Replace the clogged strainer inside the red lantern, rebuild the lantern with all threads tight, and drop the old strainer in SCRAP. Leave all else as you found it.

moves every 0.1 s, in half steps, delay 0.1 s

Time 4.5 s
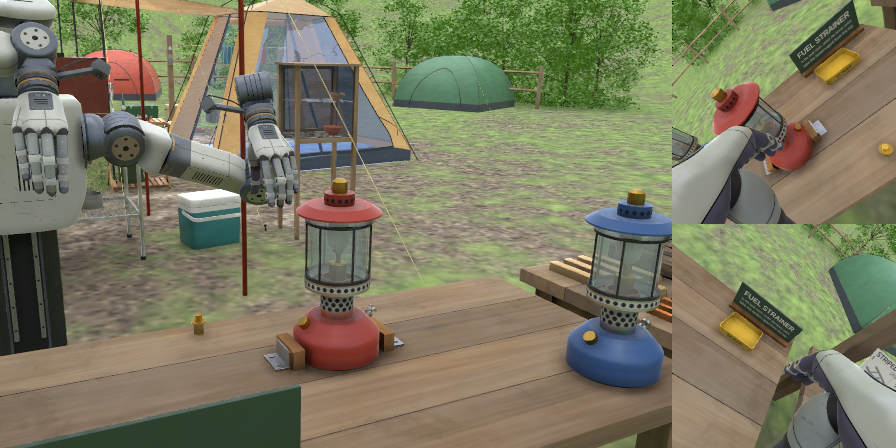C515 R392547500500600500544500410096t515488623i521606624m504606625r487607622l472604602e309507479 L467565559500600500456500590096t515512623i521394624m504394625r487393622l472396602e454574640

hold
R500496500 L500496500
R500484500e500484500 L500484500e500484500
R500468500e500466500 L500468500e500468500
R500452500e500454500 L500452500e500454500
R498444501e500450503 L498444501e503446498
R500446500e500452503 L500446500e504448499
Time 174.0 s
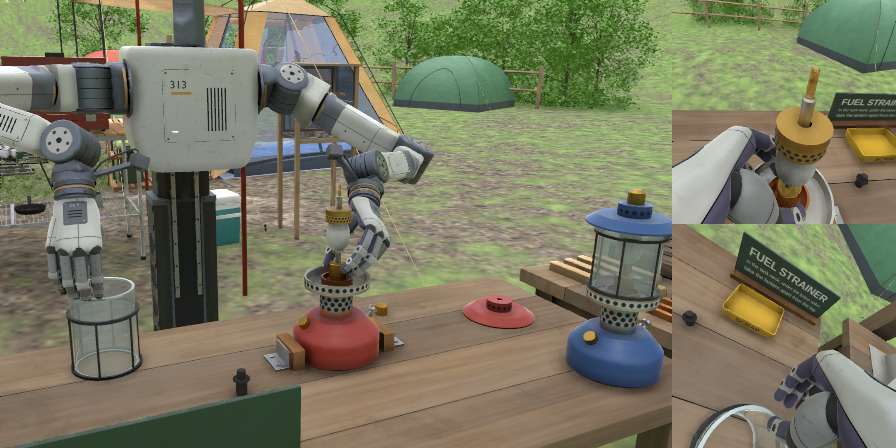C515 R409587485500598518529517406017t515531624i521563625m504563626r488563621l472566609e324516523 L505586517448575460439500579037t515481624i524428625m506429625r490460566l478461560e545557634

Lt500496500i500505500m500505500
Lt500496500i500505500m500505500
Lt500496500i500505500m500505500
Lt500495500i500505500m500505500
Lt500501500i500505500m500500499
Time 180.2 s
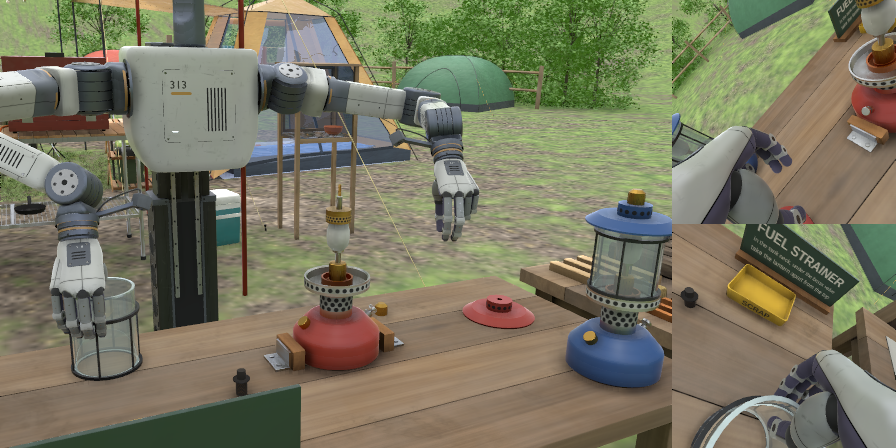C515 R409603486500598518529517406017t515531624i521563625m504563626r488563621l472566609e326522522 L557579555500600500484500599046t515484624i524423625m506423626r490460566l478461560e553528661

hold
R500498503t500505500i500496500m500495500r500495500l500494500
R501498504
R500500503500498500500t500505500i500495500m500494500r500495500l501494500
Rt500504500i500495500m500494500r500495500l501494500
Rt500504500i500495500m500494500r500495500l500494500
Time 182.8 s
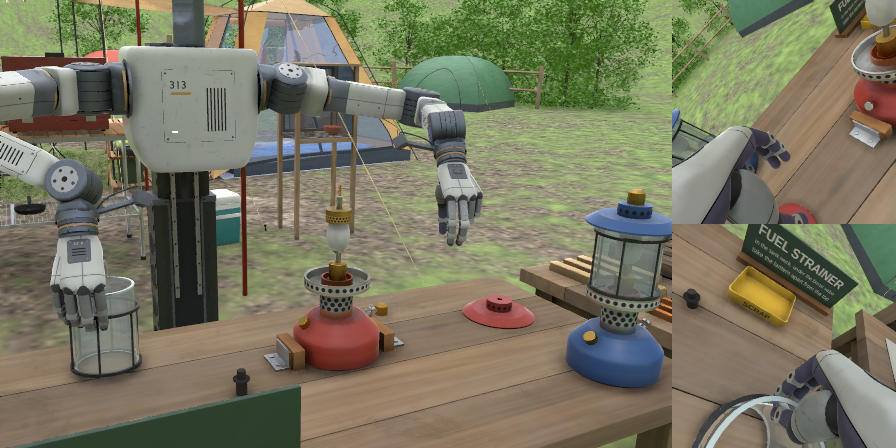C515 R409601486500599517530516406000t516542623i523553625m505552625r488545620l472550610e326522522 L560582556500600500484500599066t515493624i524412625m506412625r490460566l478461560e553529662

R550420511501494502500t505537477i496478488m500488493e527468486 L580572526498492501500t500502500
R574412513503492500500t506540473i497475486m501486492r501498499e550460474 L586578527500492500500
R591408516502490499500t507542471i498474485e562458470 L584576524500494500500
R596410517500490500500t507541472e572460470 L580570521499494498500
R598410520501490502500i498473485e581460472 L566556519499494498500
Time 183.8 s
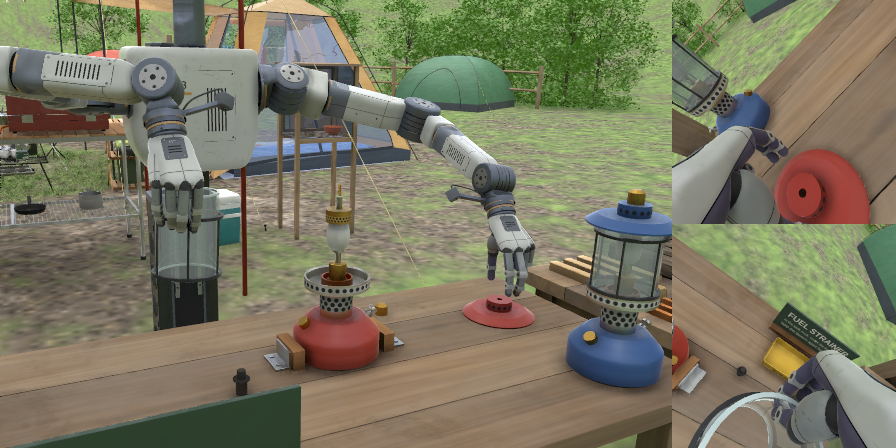C515 R448560494497598517543517411000t516542623i520554625m502550624r489544620l472550610e354504512 L589609564499600500476500597078t515500624i524407625m506407625r490460566l478461560e552536659

R597412519500490500500
R598410520500488500500
R600410519500488500500
R600410519500488500500
R600412519502490499500
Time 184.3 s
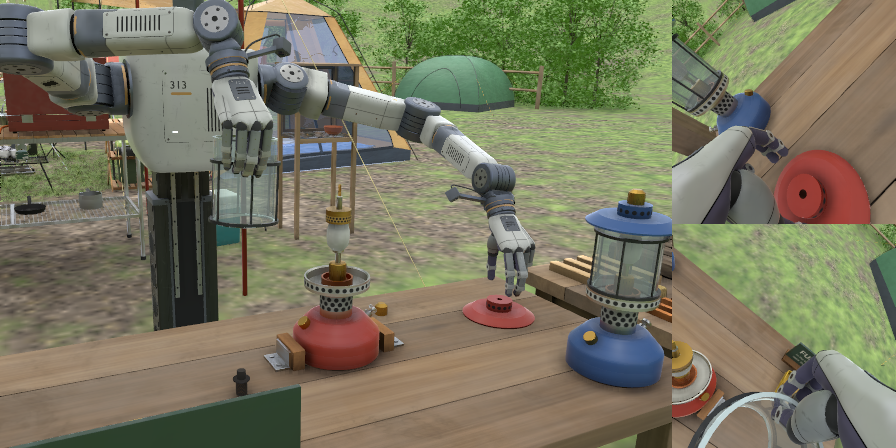C515 R475536499495598517553517417000t516542623i520554625m502550624r489544620l472550610e384492515 L589609564500600500475500597078t515500624i524407625m506407625r490460566l478461560e552536659

R601418521502490499500t506541472i498472484m504487492r499500500
R607430522500488500500
R615450523500486500500
R608498520500488500500m503486492r500501501
R591548516500492500500
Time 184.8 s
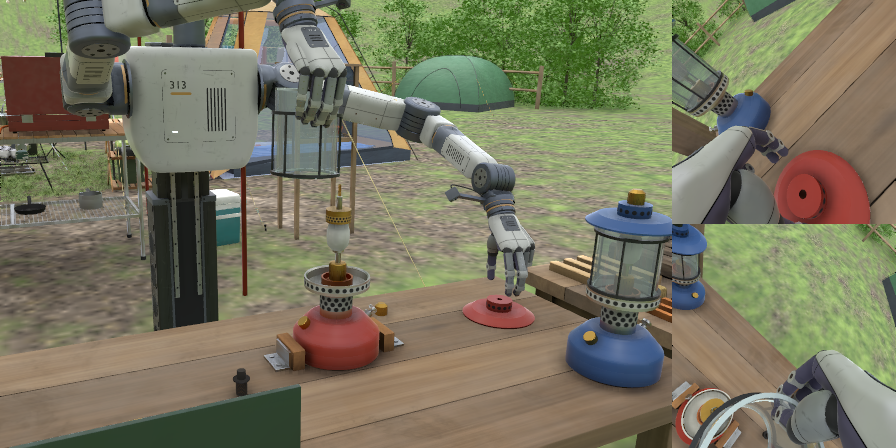C515 R502520505493598516561517423000t516542623i521553625m502550624r488545620l472550610e412487528 L589609564500600500475500597078t515500624i524407625m506407625r490460566l478461560e552536659

R555594507500494500500i498473484m502487492r501499500 L498500501
R520618500
R499632496t504541473m500487493
R495628496
R497612500
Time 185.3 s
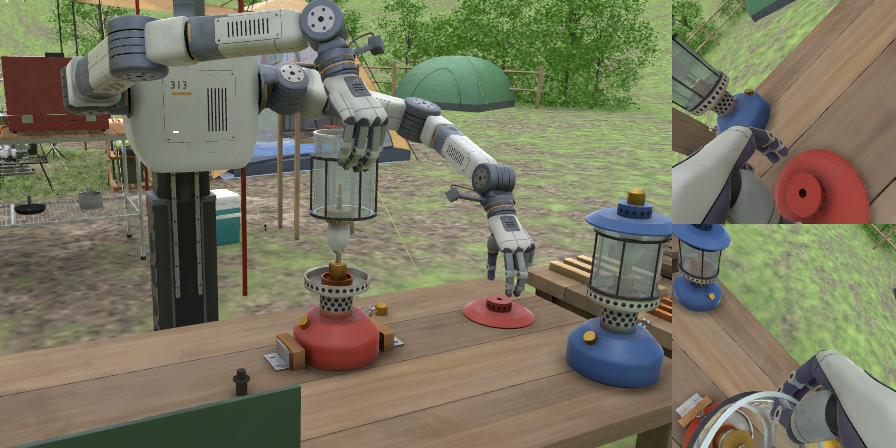C515 R512545506492598516564517425000t516542623i521553625m504551625r488545621l472550610e417501526 L589609564500600500475500597078t515500624i524407625m506407625r490460566l478461560e552536659

R500592503e495558486
R500562503e499548491
R497540500m501486492r500499499e496530495
R499516498
hold
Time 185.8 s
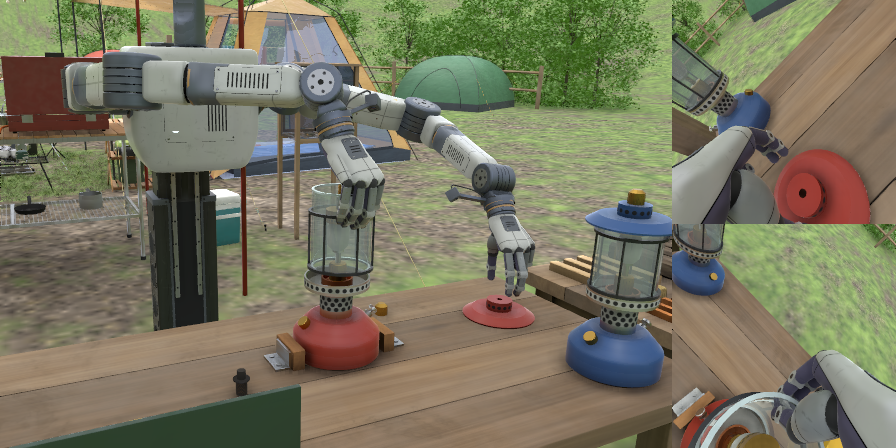C515 R512563506493598516564517425000t516542623i521553625m504551625r488545621l472550610e416510524 L589609564500600500475500597078t515500624i524407625m506407625r490460566l478461560e552536659

hold
hold
hold
hold
R497498500
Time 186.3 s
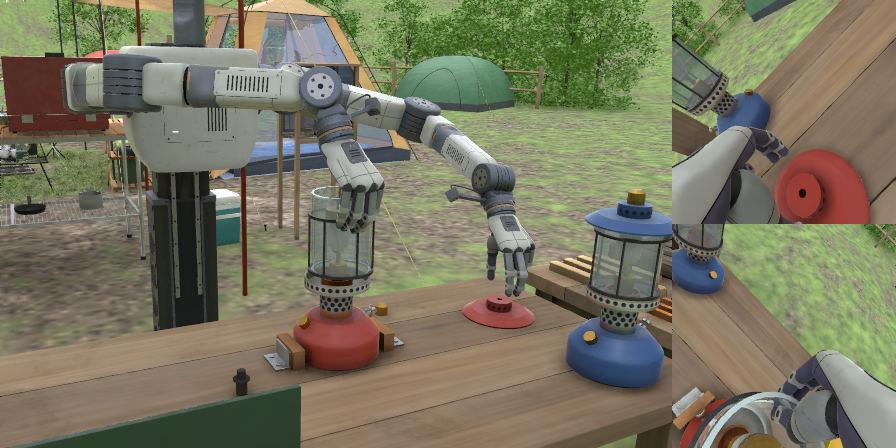C515 R512564506493598516564517425000t516542623i521553625m505551625r488545620l472550610e416511524 L589609564500600500475500597078t515500624i524407625m506407625r490460566l478461560e552536659

R494500499
R492502499
R492504499
R494506499
R499508498m500486492r500498499
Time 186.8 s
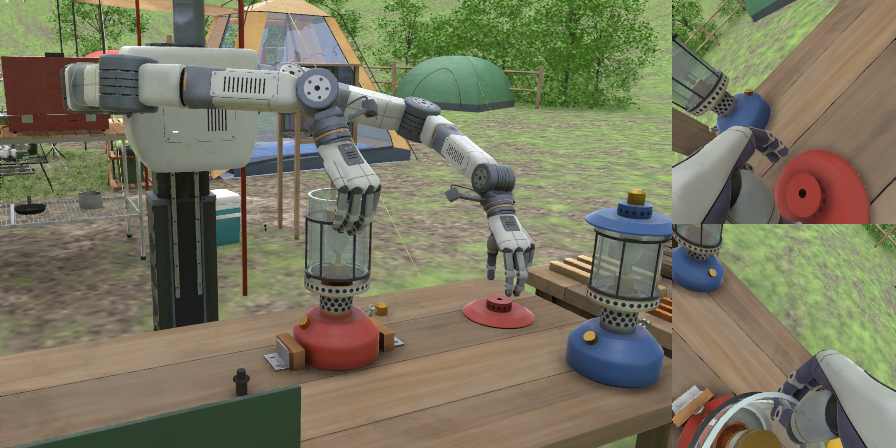C515 R510565506493598516564517425000t516542623i521553625m505551625r488545620l472550610e415511523 L589609564500600500475500597078t515500624i524407625m506407625r490460566l478461560e552536659

R500508500
R500508500
R498508501r500501500
R498510501
R500510500
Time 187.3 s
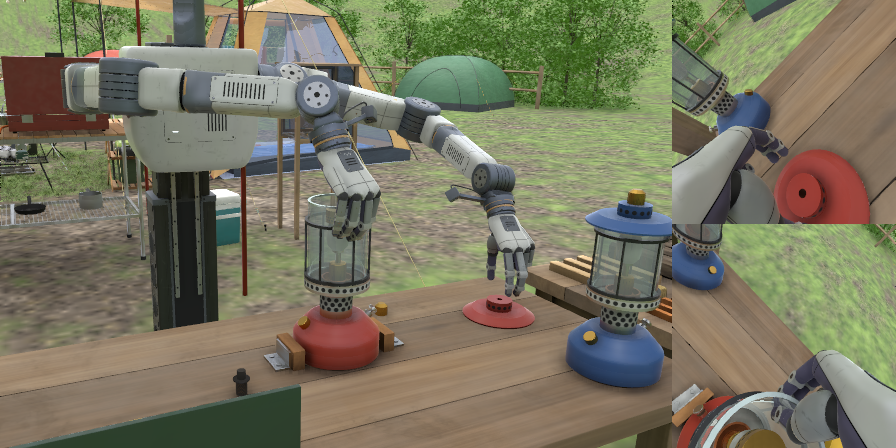C515 R510568506493598516564517425000t516542623i521553625m505551625r488544620l472550610e415512523 L589609564500600500475500597078t515500624i524407625m506407625r490460566l478461560e552536659

R500510500t504540474r501497499
R500508500
R498508501
R498508501r500500499
hold
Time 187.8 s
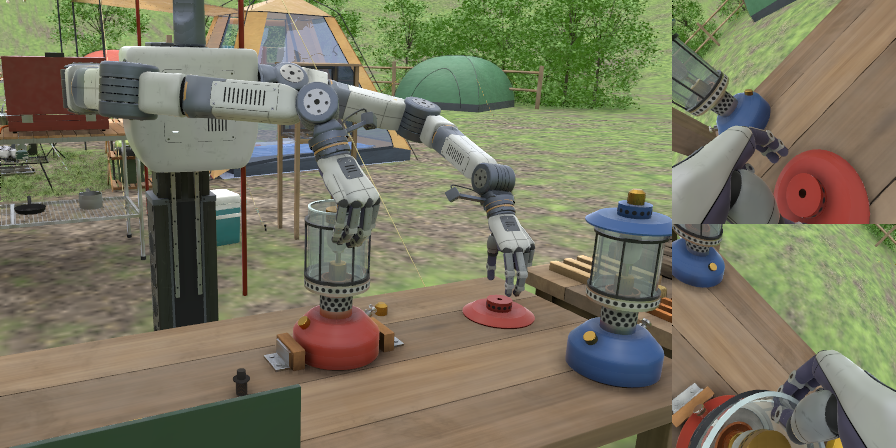C515 R510570506493598516564517425000t516542623i521553625m505551625r489543619l472550610e415514523 L589609564500600500475500597078t515500624i524407625m506407625r490460566l478461560e552536659

R500498500
hold
hold
hold
hold
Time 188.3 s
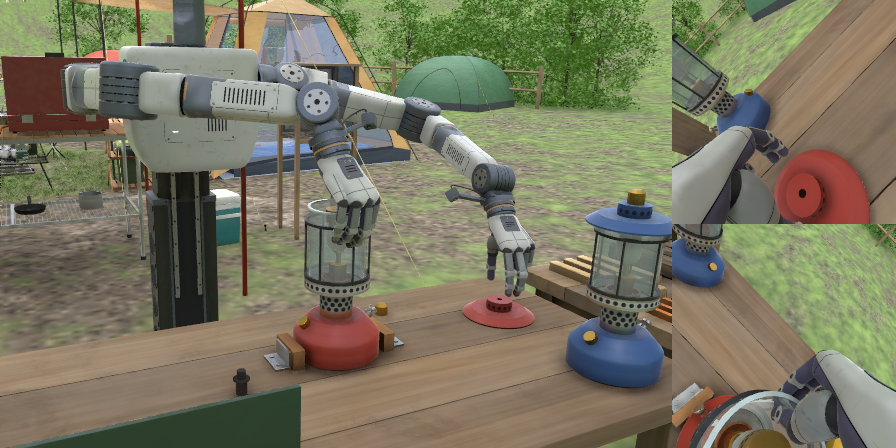C515 R510570506492598516564517425000t516542623i521553625m505551625r489544619l472550610e415514523 L589609564500600500475500597078t515500624i524407625m506407625r490460566l478461560e552536659

hold
R502498499t501522490i499486494m500493496 L500520500t500494500i500505500m500505500
R503494498t501500500i500499500m500499500 L501540502
R503484498t500498500i500502500m500502500r500502500l500502500 L501552502t500494500i500505500m500505500
R502470499t500497500i500504500m500505500r500505500l500505500 L501548502t500494500i500505500m500505500
R502448499t500493500i500508500m500511500r500513501l500512500 L500530500t500495500i500505500m500505500
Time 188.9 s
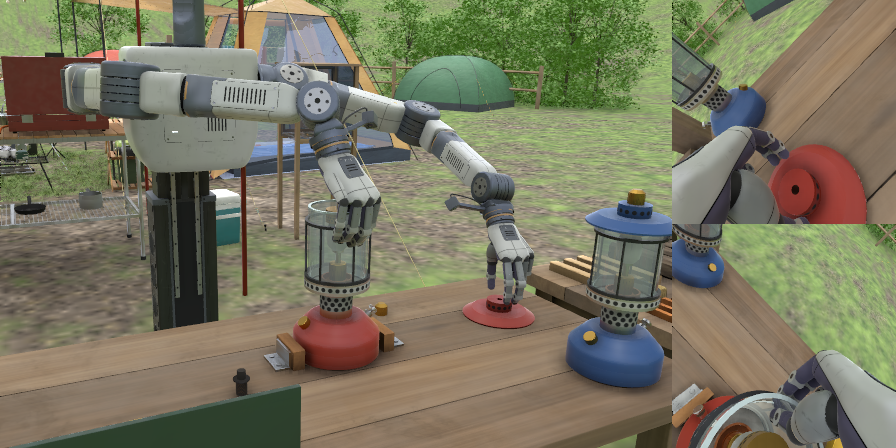C515 R511569505492598516564517425000t516539624i521555625m504552625r489544619l472551609e415513524 L589615565500600500475500597067t515494624i524412625m506412625r490460566l478461560e552539658

R496428501t499491500i500508500m500510500r499511501l500511500 L498514501502498499500t500495500i500505500m500505500
R477412499499500498500t499494500i501505500m500506500r499512502l500506500 Lt500495500i500505500m500505500
R450416496496500498500r499508502l500505500 L500498500500500500500t500496500i500505500m500505500
R418458492495498496500 Lt500496500i500505500m500505500
R391508490493498497500 Lt500496500i500505500m500505500
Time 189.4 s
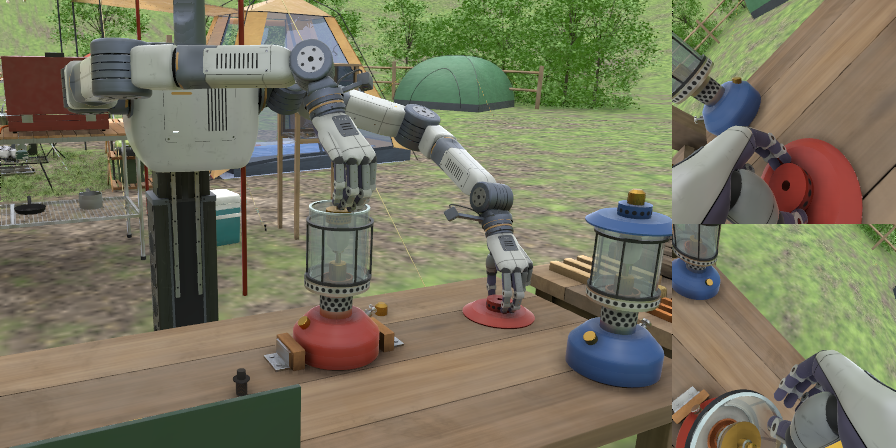C515 R507552505493599515564515425017t515531624i521563625m504563625r488561621l472563610e410504522 L589619565500600500475500597052t515486624i524420625m506420626r490460566l478461560e551541656

R379546489493498497500i500499500r500501500 L499500498t500496500i500505500m500505500
R380556491493498497500 Lt500501500i500502500m500505500
R384558493495496496500 Lt500497500m500502500
R385560494493496497500 Lt501488498i499505499m500504498r500500498l501500498
R384562493493498497500 Lt501479496i499509498m500507497r500500497
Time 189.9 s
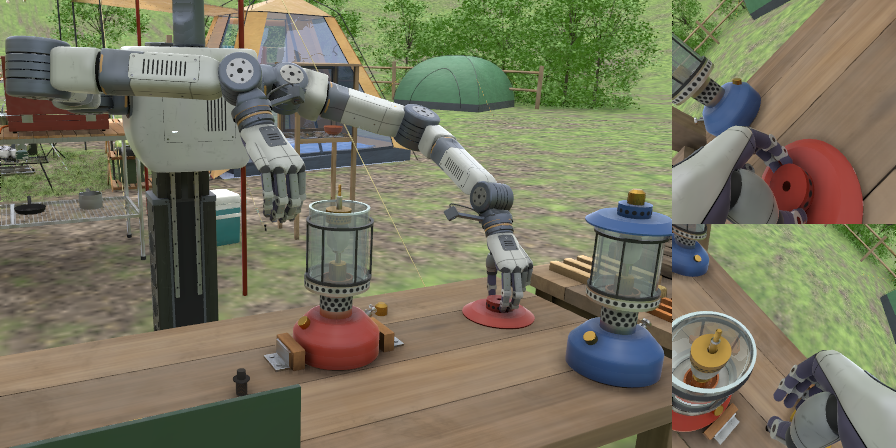C515 R478560502497600508566508425017t515531624i521562625m504563625r487563621l472566610e380506511 L589619564500600500475500597046t515486624i524424625m506425626r490460566l478461560e551541656

R384562493493498497500 Lt501477496i499510498m500510497r500500497l501500497
R390558491493498497500 Li499511498m500511497r500500497
R398552492495498496500 Lr500500497l501500498
R415544495496498498500 Lr500500497l500500498
R438532496497498500500 Lr500500497l500500498
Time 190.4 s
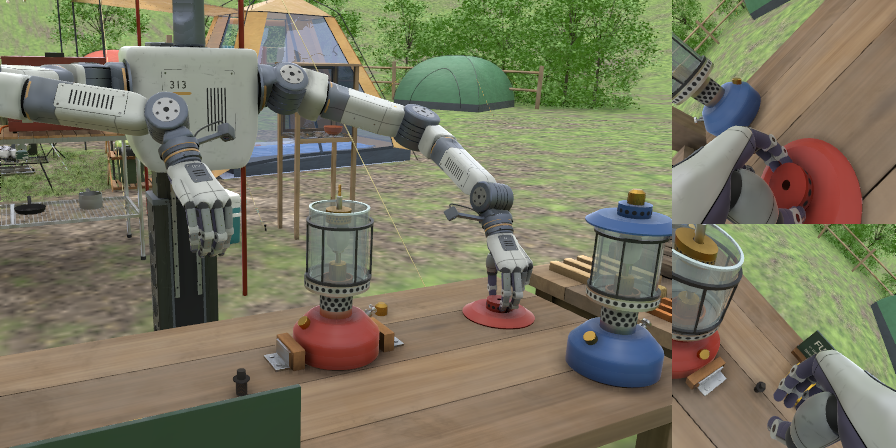C515 R450575500500600502568502426017t515531624i521562625m504563625r487563621l472566610e351514512 L589619565500600500475500597043t515483624i523425625m506425625r490460562l479461556e551541656

R467518499
R489508498 Lr500499497l500499498
R500502500500500500500
hold
Lt502478495r499499499l500499499
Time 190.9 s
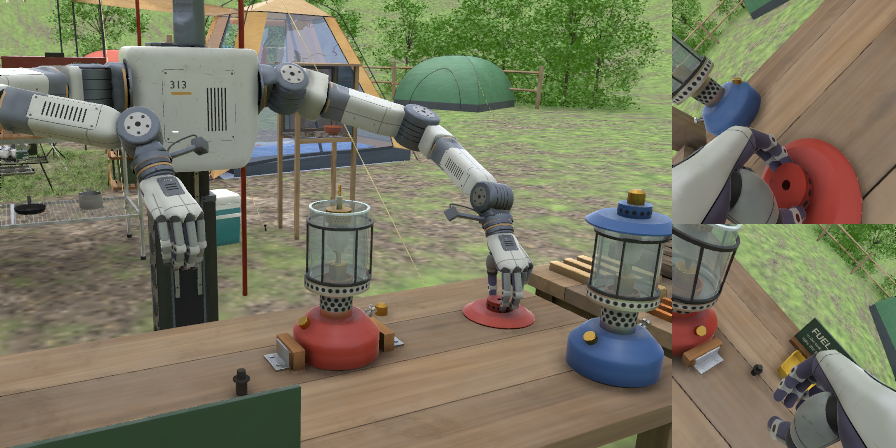C515 R442579499500600500568500427017t515531624i521562625m504563625r487563621l472566610e342516514 L589619565500600500475500597043t515483624i523425625m506425625r490459557l479460552e551541656

R505506494500502500500t500492500i500508500m500508500r500508500l500507500 L500494500
R518520484499506498500 L500484500
R533536471496512498500 L496468498r500499499l500499499
R548552460496516498500 L487450492500502500500
R557564452496520498500 L471430484
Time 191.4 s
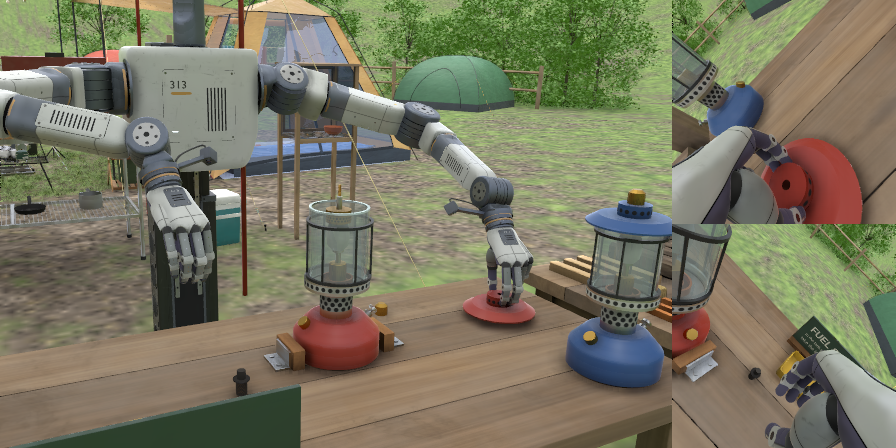C515 R446584495501600499564499423032t515523624i521570625m504571625r487571621l472572610e346519513 L589615564500600500475500597043t515483624i523425625m506425625r490458556l478458551e551539657

R563572447495522496500 L453414472500504500500
R563572444495524496500 L434404464500504500500
R561570448495522496500 L424402456500506500500
R553560454495520496500 L420402454500506500500
R543546464496516498500 L418404455500506500500
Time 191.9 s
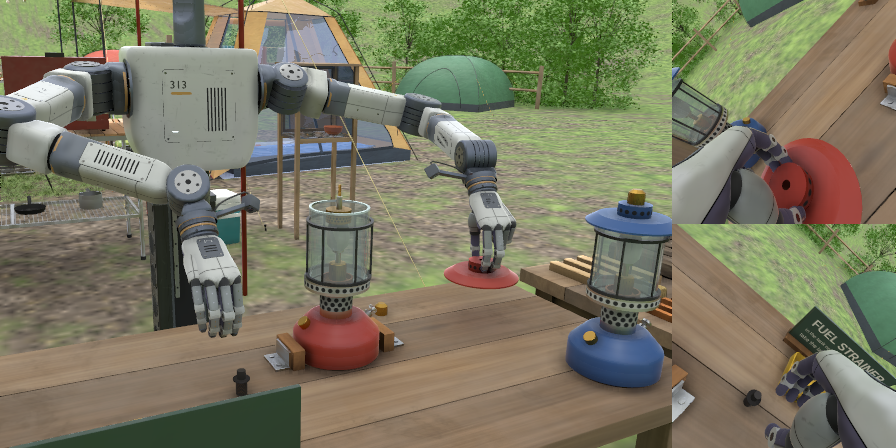C515 R463603481503600496548495412033t515523624i521570625m504571625r487571621l472572610e369532511 L573591555500600500479500598043t515483624i523425625m506425625r490458556l478458551e553532659

R528528477496510498500 L418404455
R513512491 L418404455500506500500e506492464
L420404454500506500500e507490451
L418402455501506502500e506490444
L418404455501506502500e504492438
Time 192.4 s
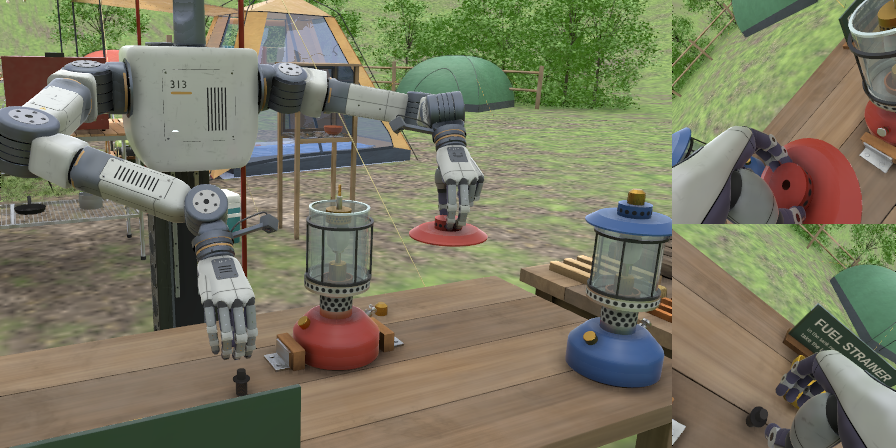C515 R466607478503600494544493410033t515523624i521570625m504571625r487571621l472572610e374535512 L554569545501600500483500599043t515483624i523425625m506425625r490458556l478458551e554531652

R500500500 L420404454498506501500e501490430
L420406454498506501500e498486422
L417408454500506500500e494482413
L412416450500506500500e488480405
L404430446500506500500e483476404
